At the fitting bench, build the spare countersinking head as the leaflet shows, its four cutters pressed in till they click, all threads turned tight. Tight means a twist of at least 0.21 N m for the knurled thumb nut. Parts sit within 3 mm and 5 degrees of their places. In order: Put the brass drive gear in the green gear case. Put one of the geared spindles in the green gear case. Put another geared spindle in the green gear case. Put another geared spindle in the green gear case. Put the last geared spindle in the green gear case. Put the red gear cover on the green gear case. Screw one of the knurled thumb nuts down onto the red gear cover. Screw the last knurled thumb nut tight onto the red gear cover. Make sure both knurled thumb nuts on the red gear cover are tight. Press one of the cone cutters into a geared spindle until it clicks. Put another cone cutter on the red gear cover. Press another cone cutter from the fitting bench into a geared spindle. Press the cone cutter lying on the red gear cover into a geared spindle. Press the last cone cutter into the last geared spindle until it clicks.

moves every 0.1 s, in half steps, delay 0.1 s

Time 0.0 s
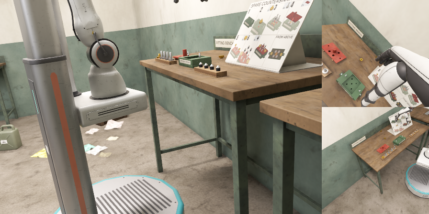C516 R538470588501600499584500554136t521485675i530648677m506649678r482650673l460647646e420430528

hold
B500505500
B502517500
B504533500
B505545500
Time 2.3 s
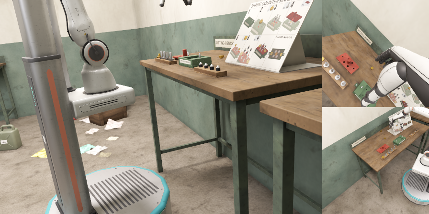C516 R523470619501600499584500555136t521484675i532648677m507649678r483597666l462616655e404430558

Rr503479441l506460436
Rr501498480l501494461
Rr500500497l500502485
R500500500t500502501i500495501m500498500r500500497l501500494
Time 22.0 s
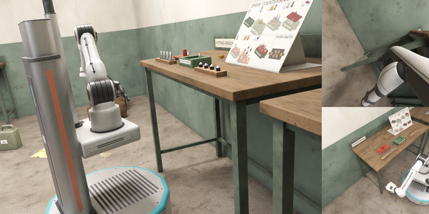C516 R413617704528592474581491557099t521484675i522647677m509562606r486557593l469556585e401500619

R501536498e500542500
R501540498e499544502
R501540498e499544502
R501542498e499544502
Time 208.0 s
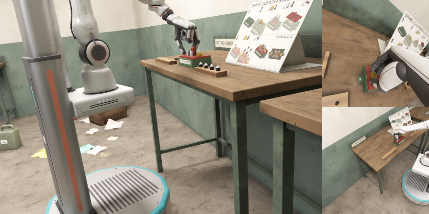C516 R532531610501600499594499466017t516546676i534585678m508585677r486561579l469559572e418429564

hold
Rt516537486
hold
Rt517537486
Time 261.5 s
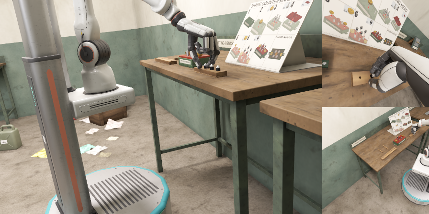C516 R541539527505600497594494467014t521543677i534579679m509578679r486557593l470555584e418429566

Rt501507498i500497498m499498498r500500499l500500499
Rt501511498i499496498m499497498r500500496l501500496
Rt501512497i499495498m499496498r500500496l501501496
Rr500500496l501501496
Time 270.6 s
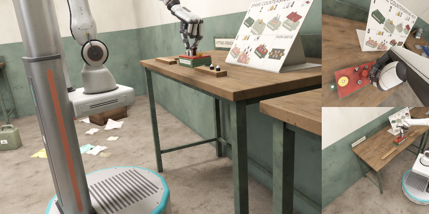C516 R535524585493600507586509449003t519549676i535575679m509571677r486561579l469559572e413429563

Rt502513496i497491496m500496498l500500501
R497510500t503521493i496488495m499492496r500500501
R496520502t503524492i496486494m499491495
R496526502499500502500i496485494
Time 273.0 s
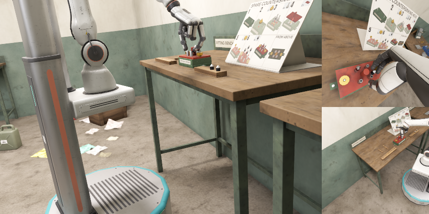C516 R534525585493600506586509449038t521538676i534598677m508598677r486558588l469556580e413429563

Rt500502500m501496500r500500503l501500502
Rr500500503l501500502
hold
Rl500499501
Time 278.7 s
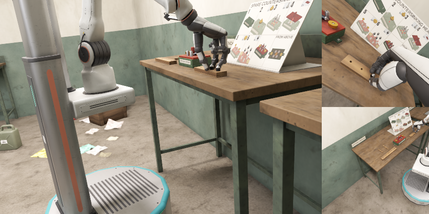C516 R545539515504600500594496533018t521547677i534580678m509593678r486558593l470555585e437431553

Ri500494500
Rt500503499i499498499m500499500
Rt501508498i499498498m500497499r500500498l500501498
Rt501512497i498497498m499495499r500500496l501500496
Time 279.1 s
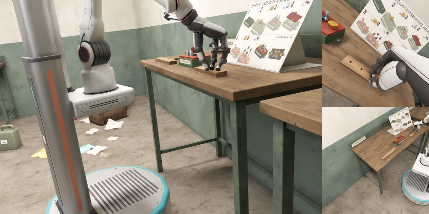C516 R544539515505600500594496533015t521547677i534576678m509592678r486558593l470555584e437431553

Rr500500496l501501496
Rm500498499r500500496l501501496
Rr500500496l501501496
Rr500500496
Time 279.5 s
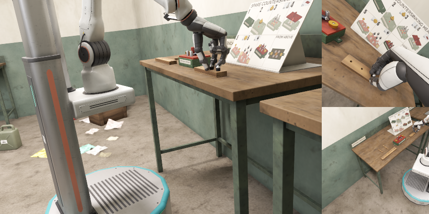C516 R544540515504600500594496533012t521549677i533576678m509588676r486557588l470557579e437431553

Rr499501496l500501497
Rr499501496l500501497
hold
Rt501506498i500501499m500501501r500500501l501499501
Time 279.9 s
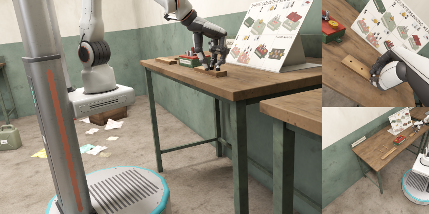C516 R544540515504600500594496533012t521549677i533576678m509588676r486558583l470558575e437431553

Rt501498499i501510500m500503501r500499506l500500504
Rt500492500i501512501m500504502l500499504
Rt500491500i500514501
Rt500493501i500510501r500500503l501497505
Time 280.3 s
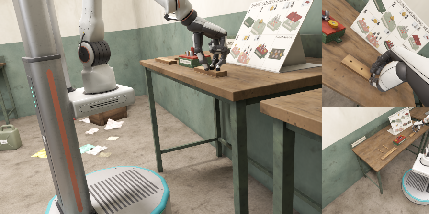C516 R544540515504600500594496533022t521545676i534586678m509591678r486557588l469557579e437431553

Rt500498500i500508500r500500503l501498504
Ri500504500r500500503
Ri500499500r500500503l500501502
hold
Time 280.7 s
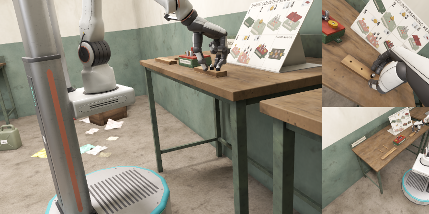C516 R544540515504600500594496533031t521541676i534595678m509592678r486557592l470555583e437431553

hold
Ri500499500m500501500
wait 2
R499498502t500504501i500494500m500495500
hold
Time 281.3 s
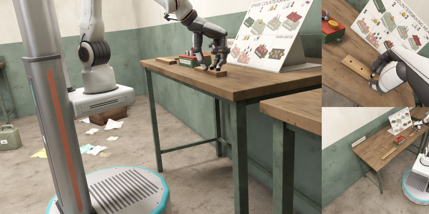C516 R544540515504600500594496533028t521541676i534591678m509592678r486557594l470555584e437431553

Rt500504500i500494500m500495500
Rt500506500i500500499m500495500
Rt500506500m500495500
Rt500505500m500495500
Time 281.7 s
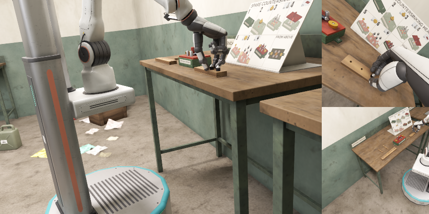C516 R544540515504600500594496533017t521548677i534588678m509584678r486557594l470555584e437431553

Rt500501500m500494500
Rt500500499m500495500
Rm500494499
Rt500503499m500499499
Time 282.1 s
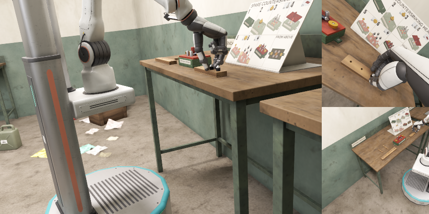C516 R544539515504600500594496533015t521548677i534589678m509578678r486557594l470555584e437431553

Rt500508499i499498500m500499499r500501499l501500499
Rt501511497i499497499m500498498r500500496l501501496
Rt501509498
Rt501509497r500500496l501501496
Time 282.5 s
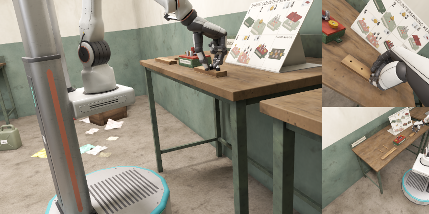C516 R544540515504600500594496533010t522550677i533587677m509577676r486557590l470556581e437431553

Rt501510497i500499500m500498500r500500496l501501497
Rt501511497r500500496l501501497
Rt501512497i500498500r500501496l500501497
R503488502m499498499r500501496l500500497
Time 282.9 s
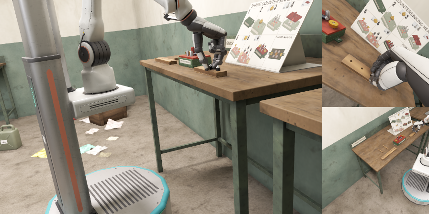C516 R544540514504600500594496533009t522550677i533585677m509575677r486557586l470558577e437431553

R503468502r499501496l500501497
R501444511500496500500t500509497i500498499m500497499r499501496l500501497
R495428526500492500500t500505499i499495499m500499500l500501497
R491432554499484502500t501503499r500502498l500501498
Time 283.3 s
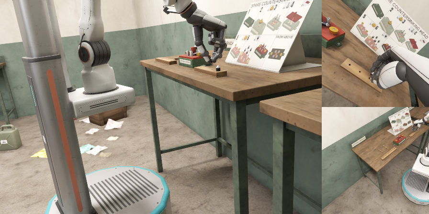C516 R544529517504600500593496536002t521557675i534587678m509573676r486558581l469559573e433430556

R486452583498474503500t501504499i499494498
R483472603498468506500t501506498i499494498r500502499
R482480608499468504500r499502499
R482480608499466504500i499494498m500499500
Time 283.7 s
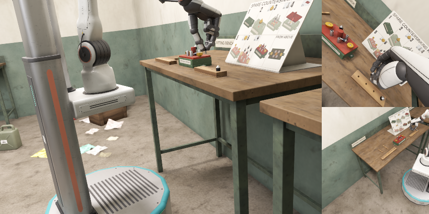C516 R541521537502600498584499555002t521556675i533587677m508573676r486560580l469559572e427429562

R481480607499466504500t502506498
R482480608501466506500
R482480608501466506500
R482480605501468506500
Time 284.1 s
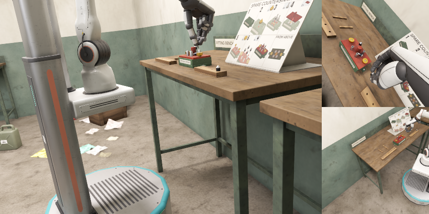C516 R537517560500600496567503574002t521556675i533586677m508572676r485561579l469560572e423429565

R482480608501468506500
R482478608499468504500
R482480605500468503500
R483492598502468504500
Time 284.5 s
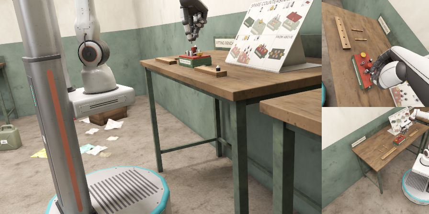C516 R533513583498600493548507588002t521556675i533586677m508572676r485561579l469560572e422429565

R486512587502472504500
R491532561502482504500
R495540529
R498532506503498500500
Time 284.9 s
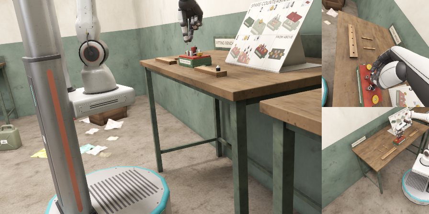C516 R531518596496600492534509594002t521556675i533586677m508572676r485561580l469560572e426429565

R498516499
hold
Rt502503500i499495499m500502501
hold
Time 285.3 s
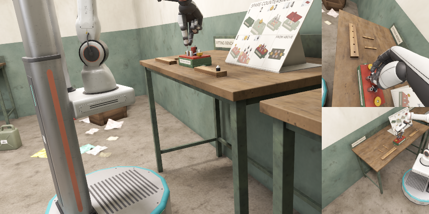C516 R531520597497600493534507594002t521556675i533586677m508572676r485561580l469560572e426429565

R500502497
R501510496t502505498m501500500
R500516497498500499500
R500518500
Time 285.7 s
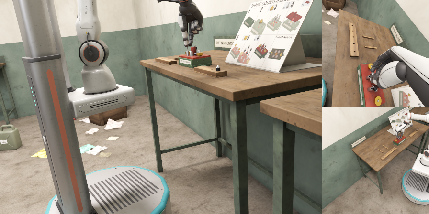C516 R531522596497600493534508594003t522555676i533586678m509574677r485561580l469560572e427429565

R500512500
hold
R498502499
R498502499t501506499i499494498m499499500
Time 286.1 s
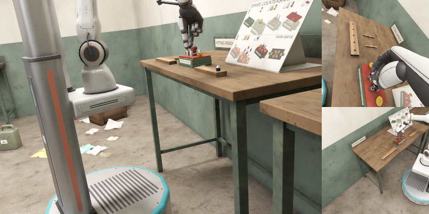C516 R531524596497600493534508594003t522555676i533586678m509574677r485561580l469560572e427429565

Rt501507499i499493498m499498500
R498508499t502514496i498490497m499495498r500500501l501499501
R500518497t503521492i498487496m500492496
R500526497t504522492
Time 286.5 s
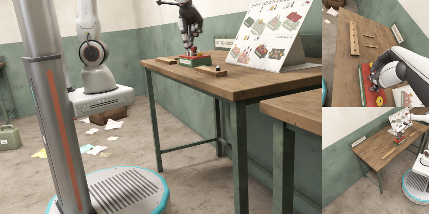C516 R531525596497600493534508594000t521556676i533585677m509571676r486561580l469559573e427429565

R500532497i498486495r500501499l500500499
R501536498497500500500t503522492i498490497m499493497l500501499
hold
R501512498
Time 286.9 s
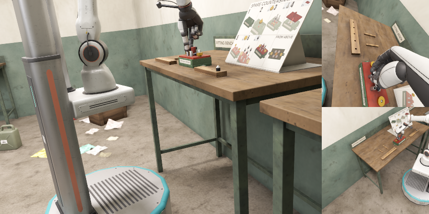C516 R531528596497600492534509594000t518557675i533582677m509569674r486561580l469559572e428429565

R503488500
R503484500
R503488500i499495498
Rm499491496
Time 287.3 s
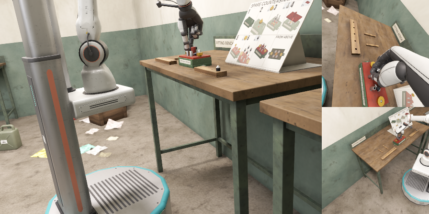C516 R531526596497600492534509594000t523566673i532578675m509572677r486561580l469560572e428429565

Rt498491503i501505502m500501501r500496514l501496513
Rt498493504i502504503
R501490498i501502502
R501478498i500498501
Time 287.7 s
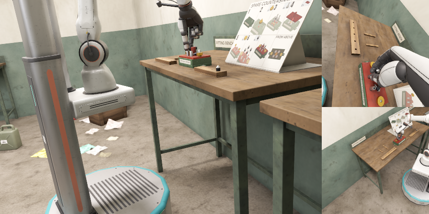C516 R531525596497600492534509594000t523560677i534582678m509574678r486557593l469555585e427429565

R501466498i500495500l501500500
R501464498i500495500
R506466505502502501500
R513468515502504501500t500510496i499497498m499496498r500500498l500500498
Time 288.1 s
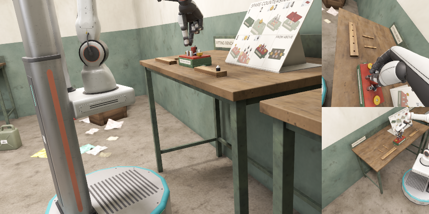C516 R532518596497600492535508593000t522559677i534578678m509574678r486557594l470555585e426429565

R525478527501504498500t501518493i498494497m499492496r500500496l501500496
R536490538504506498500t501522491i498492496m499490495r500500496
R544498544504508498500t502521492i498491497m499490495r500500496l501501496
R546500545504508498500t501519492i498492497m499490495r500500496l501501496
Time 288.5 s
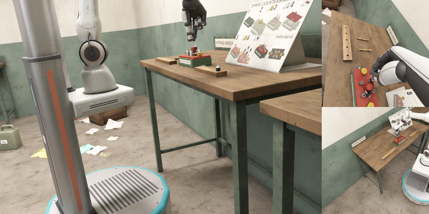C516 R540515604497600494539506592000t523566674i533576677m508572677r486557589l470556581e432429566

R546498545505508496500r500501496
R546498545506508495500t501518492r500501496l500501497
R544498544505508494500r500501496l500501497
R544500544504506495500i498490496r500501496l500501497
